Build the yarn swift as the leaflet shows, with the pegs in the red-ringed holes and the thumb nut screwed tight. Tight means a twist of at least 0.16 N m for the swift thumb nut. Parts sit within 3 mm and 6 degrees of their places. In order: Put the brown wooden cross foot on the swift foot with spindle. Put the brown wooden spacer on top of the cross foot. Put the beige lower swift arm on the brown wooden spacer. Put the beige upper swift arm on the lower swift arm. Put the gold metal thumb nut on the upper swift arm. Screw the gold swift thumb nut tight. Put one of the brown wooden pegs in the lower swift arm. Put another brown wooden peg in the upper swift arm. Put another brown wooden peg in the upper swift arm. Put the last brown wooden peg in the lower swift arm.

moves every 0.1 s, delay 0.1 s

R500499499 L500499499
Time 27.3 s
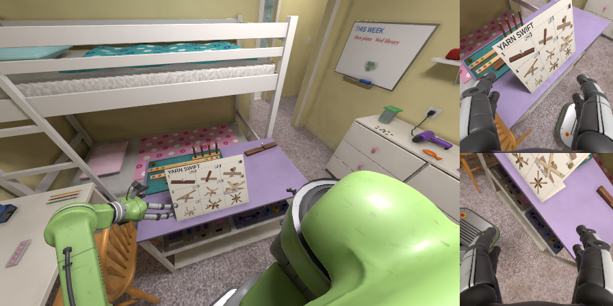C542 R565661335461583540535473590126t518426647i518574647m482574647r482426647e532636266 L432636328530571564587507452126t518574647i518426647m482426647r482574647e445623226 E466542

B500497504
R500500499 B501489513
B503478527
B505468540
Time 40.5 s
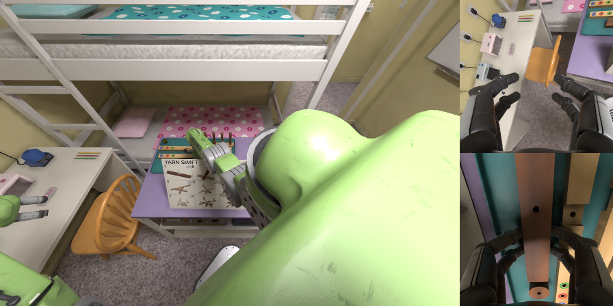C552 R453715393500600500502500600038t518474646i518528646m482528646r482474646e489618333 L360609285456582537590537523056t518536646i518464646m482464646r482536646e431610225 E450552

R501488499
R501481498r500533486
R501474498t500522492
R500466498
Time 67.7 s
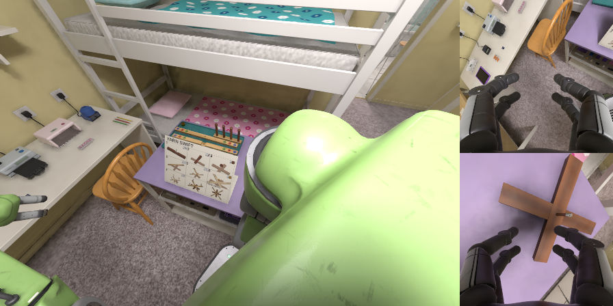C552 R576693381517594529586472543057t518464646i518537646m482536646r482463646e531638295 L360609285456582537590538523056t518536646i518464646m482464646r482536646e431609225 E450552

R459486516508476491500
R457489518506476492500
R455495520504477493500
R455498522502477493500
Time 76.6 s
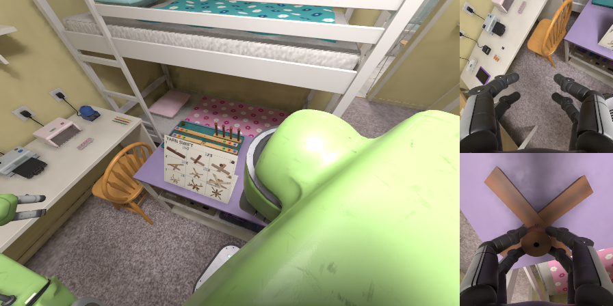C552 R593694398500600500418500557028t519478646i518522646m482523646r482477646e554617332 L359608285456582537590538523056t518536646i518464646m482464646r482536646e431608225 E450552

R500506499i501489497m501489497r501511497
R500506499i501490497m501490497r501510497
R500505498t500505498i501491497m501491497r501509497
R500503498i501492498m501493498r501507498
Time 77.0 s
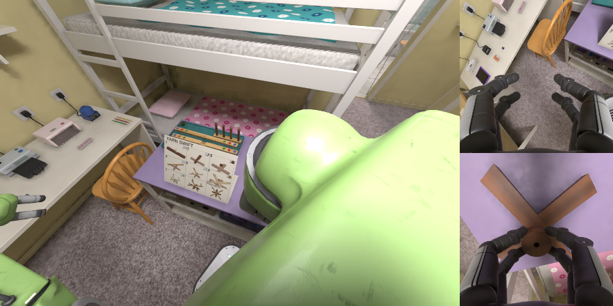C552 R593697398500600500418500557027t518479646i518522646m482522646r482478646e555617333 L359608285456582537590538523056t518536646i518464646m482464646r482536646e431608225 E450552

Rt500504499i501493498m501493498r501507498
Rt499505498i501492497m501492497r501509497
Rt499507498i501490497m501490497r501511497
Ri501490497m501490497r501511497
R500501499t500509497i501487496m501487496r501513496
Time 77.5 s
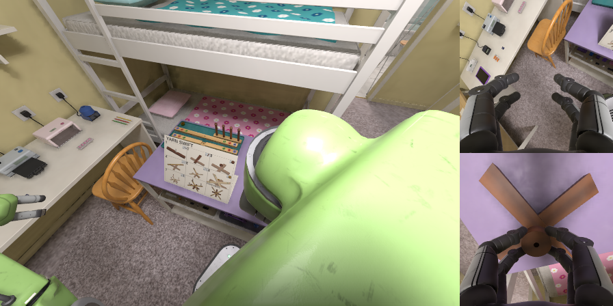C552 R593697398500600500418500557027t518479646i518521646m482522646r482478646e555618333 L359608285456582537590538523056t518536646i518464646m482464646r482536646e431608225 E450552

R500504499i501487496m501487496r501513496
R500504499t499508498i501488496m501488497r501513496
R500502499i501488496m501488497r501512496
R500501498t499507498i501488496m501489497r501512496
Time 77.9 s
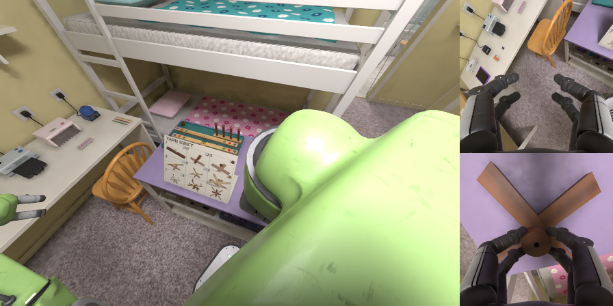C552 R593699398500600500418500557026t519479646i518521646m482522646r482478646e555617333 L359608285456582537590538523056t518536646i518464646m482464646r482536646e431608225 E450552

R500502497i501490497m501490497r501511497
R500502499t500506498i501491497m501491497r501509497
R499503500t500505499i501492498m501492498r501508498
R499504500i501492498m501492498r501508498
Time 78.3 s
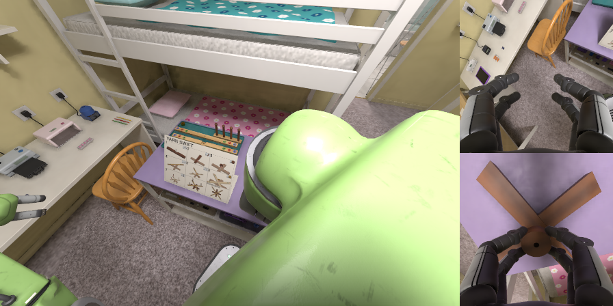C552 R593699399500600500418500557027t519479646i518521646m482522646r482478646e555617334 L360608285456582537590538523056t518536646i518464646m482464646r482536646e431608225 E450552

R500504499t499506498i501491497m501491497r501510497
R501500499500500499500i501491497m501492498r501509497
Rt499504498i501493498m501493498r501508498
Ri501493498m501494498r501507498
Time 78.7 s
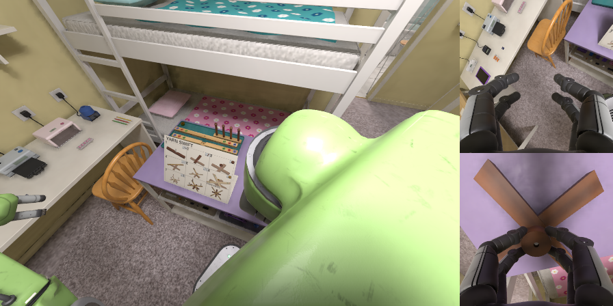C552 R592701398500600500418501557027t519478646i518521646m482522646r482478646e555617334 L359608285456582536590538523056t518536646i518464646m482464646r482536646e430608224 E450552

Rt499506498i501491497m501491497r501510497
R500499498t500510497i501486495m501486495r501515495
R500504498t500512496i501483494m501483494r501518494
R500510498i501483494m501483495r501518494
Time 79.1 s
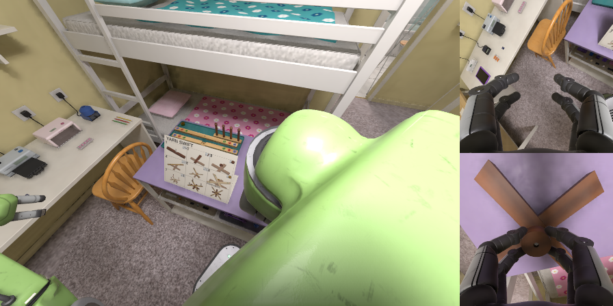C552 R593701399501600500418501557026t519479646i518521646m482522646r482478646e555618334 L359608285456582537590538523056t518536646i518464646m482464646r482536646e431608225 E450552

R500515499i501484494m501484495r501517494
R500518499t499509497i501485495m501485496r501515495
R500515499i501486496m501487496r501514496
R500510498t499508498i501487496m501488496r501513496e505488508
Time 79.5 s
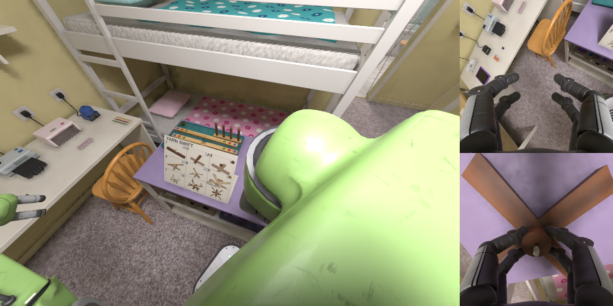C552 R593709398500600499418501557026t519479646i518521646m482522646r482478646e557615337 L359608285456582537590538523056t518536646i518464646m482464646r482536646e430608225 E450552

R500504498i501488496m501488496r501513496e504490505
Rt499507498i501489497m501489497r501512497e502496501
Ri501490497m501490497r501511497
Rt499506498i501491497m501491497r501510497
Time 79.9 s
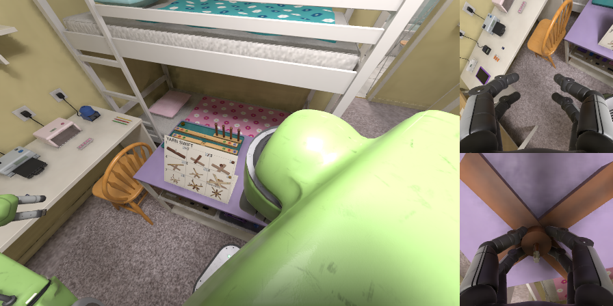C552 R593710399501600500418501557026t518479646i518521646m482522646r482478646e558613339 L359608285456582537590538523056t518536646i518464646m482464646r482536646e431608225 E450552

Rt500504499i501494498m501494498r501507498
Rt500501500i500498500m500498500r500502500
Rt500499500i500501500m500500501r500499500
Rt500499500m500501500r500499500
Rt500498500i500501500m500501500r500498500
Rt500498500i500502500m500502500r500498500
Rt500494500i500506500m500506500r500494500
Rt500492500i500509500m500508500r500492500
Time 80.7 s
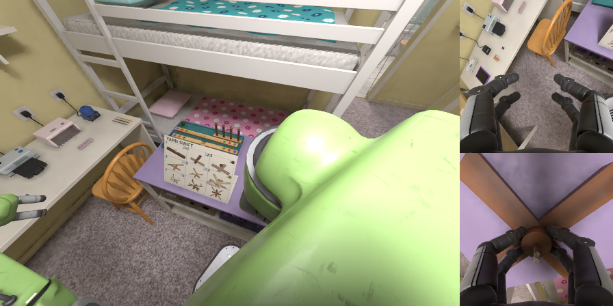C552 R593710398501600500418501557033t519476647i518524646m482525647r482475647e558613338 L359608285456582537590538523056t518536646i518464646m482464646r482536646e431608225 E450552

Ri500507500m500506500r500494500
hold
hold
R500492499e497506496
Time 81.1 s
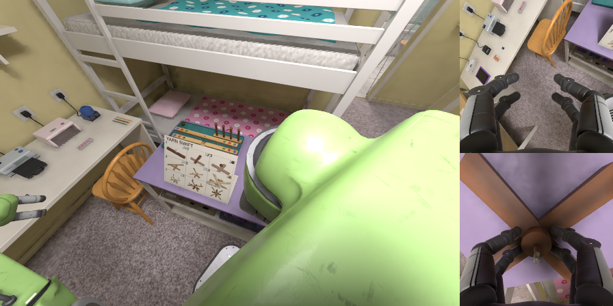C552 R593710398501600500418501557048t519468647i518532646m482532647r482468647e558613338 L359608285456582537590538523056t518536646i518464646m482464646r482536646e431608225 E450552

R499484499e494513490
R497474499502501500500
R493467498505504499500
R485463498509509497500
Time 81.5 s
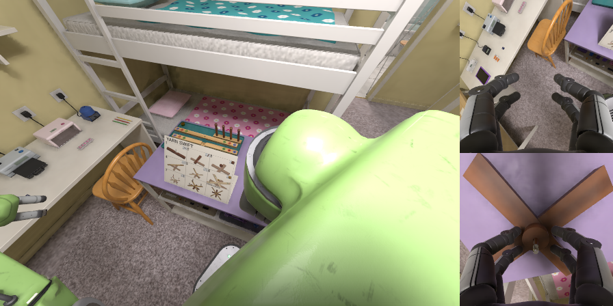C552 R592703399501600502419500558048t519468647i518532646m482532647r482468647e553622331 L359608285456582536590538523056t518536646i518464646m482464646r482536646e431608224 E450552

R476463499513513497500
R468467501516516498500
R464472502517519500500
R461479503516520502500
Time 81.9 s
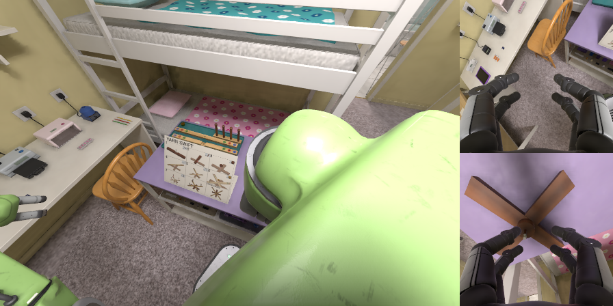C552 R581689400508597521432490572048t519468647i518532646m482532647r482468647e541632316 L359608285456582536590538523056t518536646i518464646m482464646r482536646e431608225 E450552

R458485504515521504500
R455492505513522507500
R454496505511522509500
R453498506508521511500
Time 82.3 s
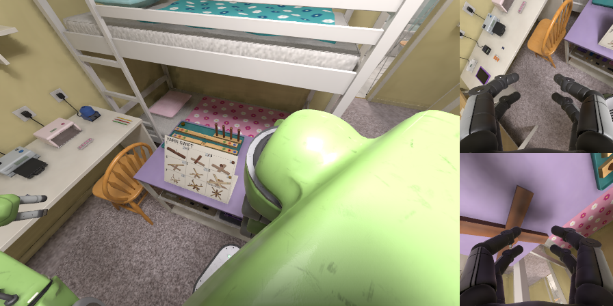C552 R563683402511592537459470586048t519468647i518532646m482532647r482468647e531637306 L360608285456582536590538523056t518536646i518464646m482464646r482536646e431608225 E450552

R454499506506520512500
R459498505505518512500
R466497504504515511500
R476496503503511508500
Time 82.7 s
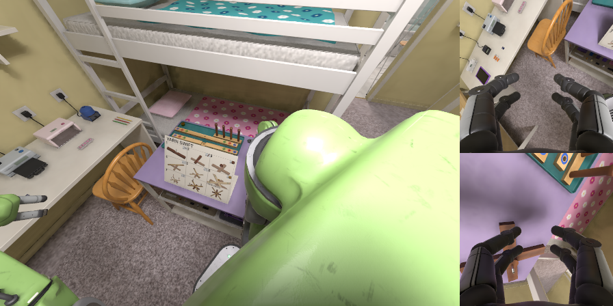C552 R545683405508590543490458590048t519468647i518532646m482532647r482468647e527637303 L360608285456582536590538523056t518536646i518464646m482464646r482536646e431608225 E450552

R485497501501507505500
R493498500
hold
hold
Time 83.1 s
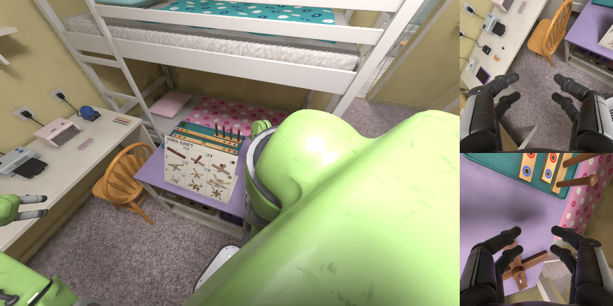C552 R539682406506590543501457590048t519468647i518532646m482532647r482468647e526637303 L360608285456582537590538523056t518536646i518464646m482464646r482536646e431608225 E450552

R500499498
hold
B505502500
R500499499 B514505500
B525509500
